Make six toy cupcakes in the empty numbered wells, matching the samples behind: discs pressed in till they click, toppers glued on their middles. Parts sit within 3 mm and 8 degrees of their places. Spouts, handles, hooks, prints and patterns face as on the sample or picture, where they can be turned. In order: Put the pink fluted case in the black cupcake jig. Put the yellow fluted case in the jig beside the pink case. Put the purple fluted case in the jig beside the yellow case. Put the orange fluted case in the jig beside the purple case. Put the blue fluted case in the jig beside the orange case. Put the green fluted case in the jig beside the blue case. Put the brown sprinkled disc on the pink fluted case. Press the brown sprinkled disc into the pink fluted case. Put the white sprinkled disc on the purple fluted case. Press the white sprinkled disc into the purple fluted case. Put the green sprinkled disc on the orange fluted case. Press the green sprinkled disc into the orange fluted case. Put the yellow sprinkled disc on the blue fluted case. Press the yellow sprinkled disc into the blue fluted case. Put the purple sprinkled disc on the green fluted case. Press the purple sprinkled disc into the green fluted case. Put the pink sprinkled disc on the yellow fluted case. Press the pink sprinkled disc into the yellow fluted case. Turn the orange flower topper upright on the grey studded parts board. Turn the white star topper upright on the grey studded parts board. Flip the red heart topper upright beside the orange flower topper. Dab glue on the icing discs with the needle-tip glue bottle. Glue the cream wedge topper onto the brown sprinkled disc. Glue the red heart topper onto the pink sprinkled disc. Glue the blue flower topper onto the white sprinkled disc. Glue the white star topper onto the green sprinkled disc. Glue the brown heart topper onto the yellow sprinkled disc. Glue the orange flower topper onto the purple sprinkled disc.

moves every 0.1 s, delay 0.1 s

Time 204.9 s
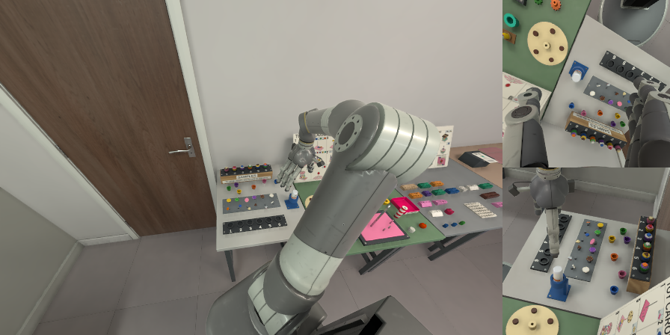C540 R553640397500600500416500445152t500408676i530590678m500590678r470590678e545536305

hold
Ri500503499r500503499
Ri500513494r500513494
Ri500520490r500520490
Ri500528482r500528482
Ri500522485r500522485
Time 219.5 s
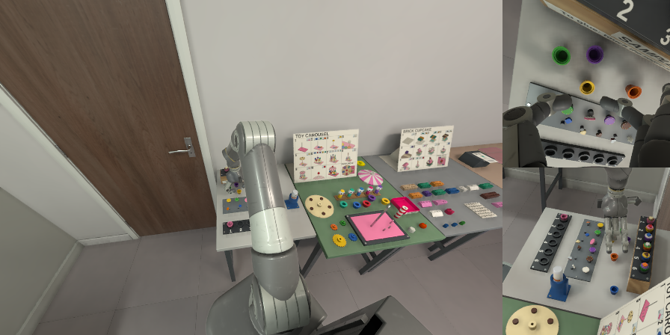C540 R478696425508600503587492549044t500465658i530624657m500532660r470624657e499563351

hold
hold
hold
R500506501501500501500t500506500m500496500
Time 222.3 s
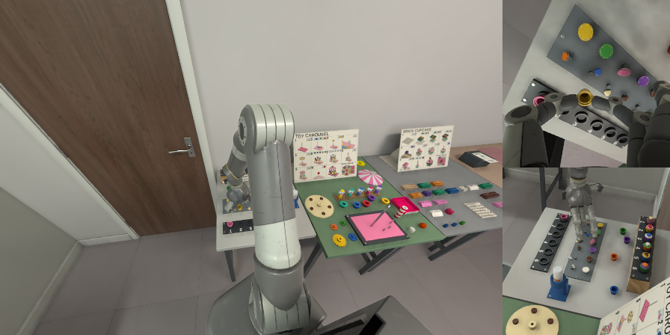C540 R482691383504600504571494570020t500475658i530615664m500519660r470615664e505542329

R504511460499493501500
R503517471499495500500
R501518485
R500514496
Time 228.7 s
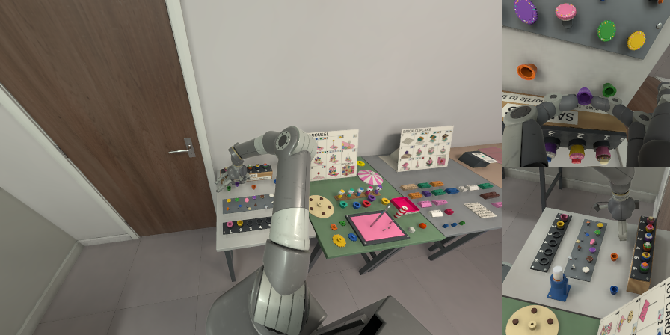C540 R475692430490598516405496468020t500475658i530619662m500518660r470619662e533569355

R517499450i500498502r500498502e518474475
R517500449499500502500i500499501r500499501e515475474
R516500449e513476473
R517500450498500501500i500501499r500501499e510478473
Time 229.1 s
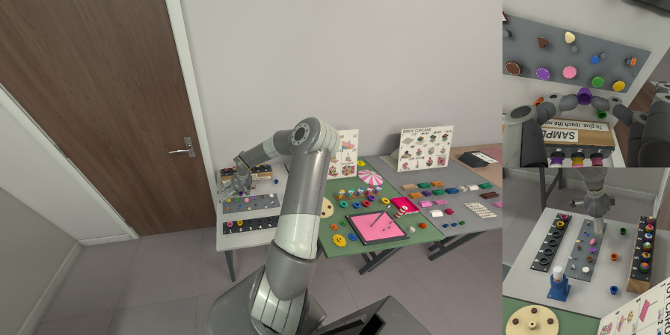C540 R483691405488598515406493468020t500475658i530614666m500518660r470616664e540557343

R517501450498500501500r500501499e509479473
R517500450
R517500450499500501500r500499501
R516503451
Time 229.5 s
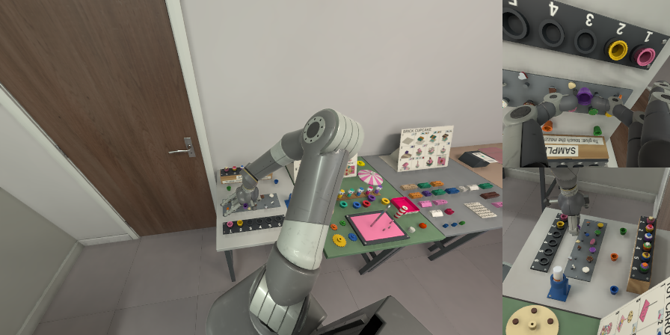C540 R490691386486598514406492468020t500475658i530615665m500518660r470617663e542547330

R513510458498500501500
R510517468r500501499
R506518483499499501500
R502515494
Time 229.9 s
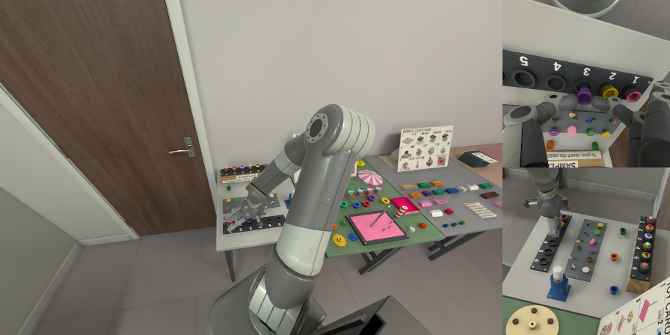C540 R495697372485598513406490467020t500475658i530616665m500518660r470617664e540544327

R500509499r500499500
hold
hold
R500501500t500501500
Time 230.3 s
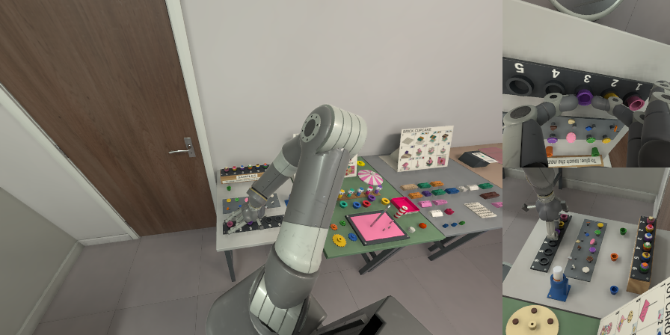C540 R495699371485598513406490467020t500475657i530616665m500518661r470616664e539545329

Ri500501499m500499500
R500500500t500499500i500501500m500501500
R500498500t500497500m500502500
R500491504t500496500i500501499m500504500
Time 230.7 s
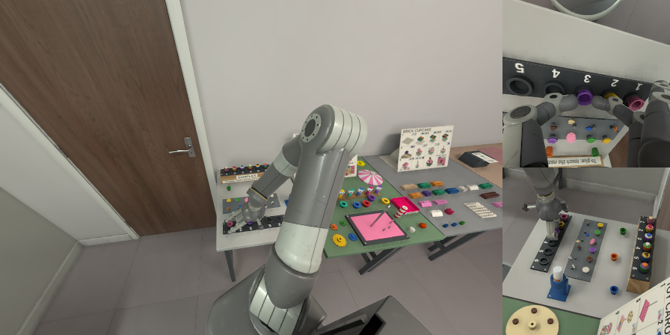C540 R495699371485598513406490467021t500474657i530615665m500519661r470616664e539545328

R501485510500500499500t500491501i500504497m500511500r500503498
R503486527498500498500t500491500i500506495m500513499r500506496
R503491545497500497500t500494501i500507494r500507495
R504496554497500496500i500505496m500505499r500505496
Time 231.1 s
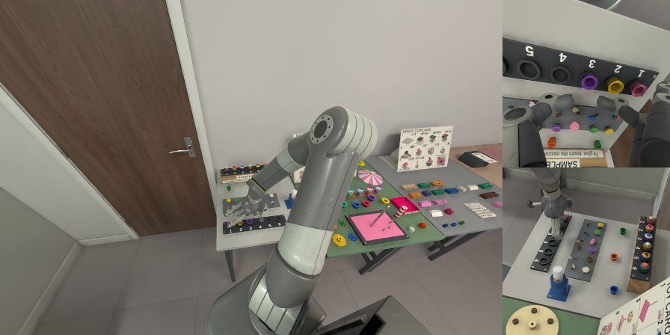C540 R496694383488599511406492467041t500466658i530619662m500531660r470622660e545548330

R504499554497500496500t500499500
R504499554497500496500i500505496r500501499
R505500554497500496500r500501499e500528530
R505500554497500496500
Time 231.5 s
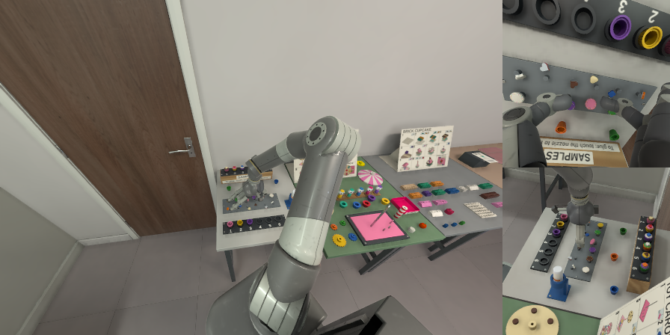C540 R498693407493600505406495468044t500465657i530624658m500532660r470623659e546560343

R504500554498500496500i500501499r500502498
R504501554498500496500i500502498
R504503550498500496500
R503507537499500497500r500503497
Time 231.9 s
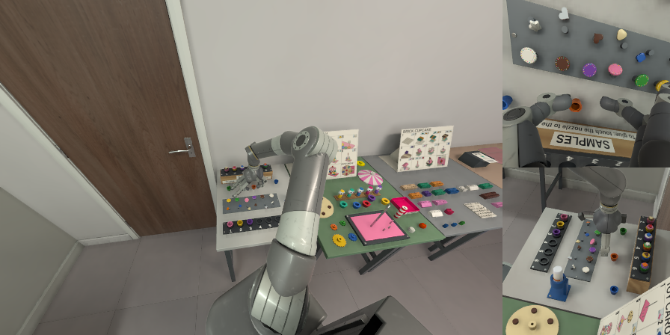C540 R500694430499600500405499468044t500465657i530623659m500532660r470623659e541573355

R502510521
R501507509501500499500
hold
hold
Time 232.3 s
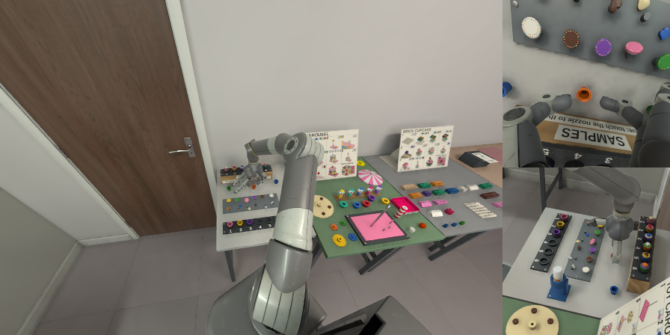C540 R500697435500600499405500468044t500465657i530623659m500532660r470623659e538578359

hold
hold
R500505501t500506500i500502498m500496500r500502498
R501511502t500507500m500495500
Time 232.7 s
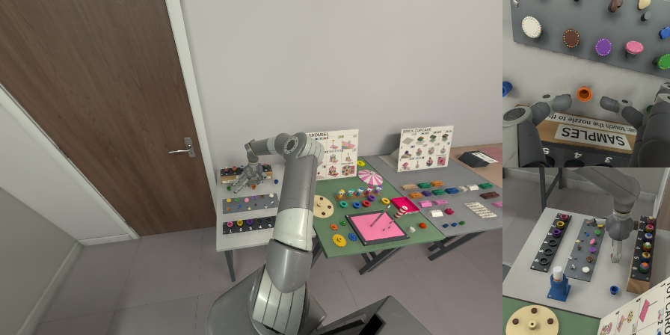C540 R500698436500600500405500468043t500466657i530623659m500532660r470622659e538579360

R501511501
R500508500t500504500m500495500
Rt500503500m500495500
R500501500
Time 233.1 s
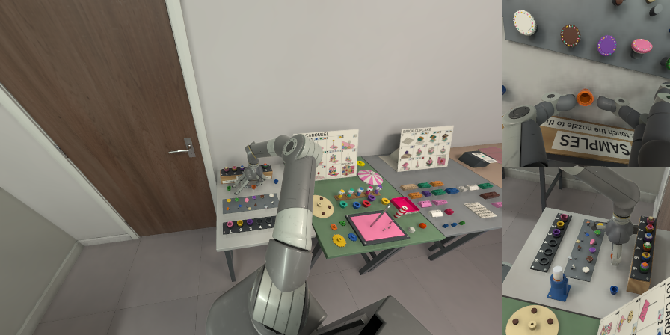C540 R500701436500600500405500468030t500472658i530622660m500526660r470622660e538581361

Rt500503500m500496500
Rt500503500m500496500
Rt500503500m500496500
Rt500504500m500496500
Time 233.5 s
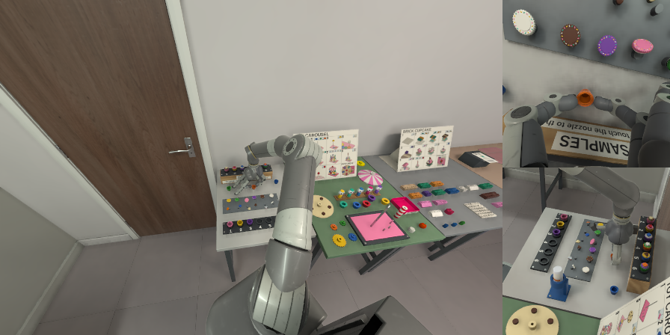C540 R500702436500600500405500468022t500475658i530622660m500520660r470622660e538581361

Rt500504500m500496501
Rt500499500m500499500
R500499500t500500499i500501499m500498499r500501499
R500494500i500499500r500499500
